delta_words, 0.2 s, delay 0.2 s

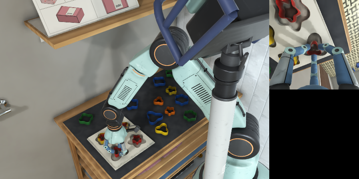R -99 919 742, 1 100 2, -34 2 -94, 24, tips 0 -20 147, 18 10 146, -18 10 146. Base. Camera 1823, -2 62 79, 100 3 0

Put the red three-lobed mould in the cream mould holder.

R down 2 tipaway 0 close 2t500499500i499500500m501500500 B500500500
